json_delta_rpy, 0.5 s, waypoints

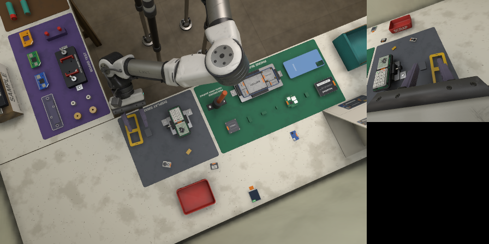R 581 -386 895, 81 -8 -58, -11 -99 -2, 47. Base. Camera 736 -293 1731, -12 7 -99, 41 91 1

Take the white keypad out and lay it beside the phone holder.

{"arm": {"position": {"x": 12.6, "y": 110.4, "z": 37.6}, "rotation": {"roll": 0.0, "pitch": 1.2, "yaw": 4.2}}}
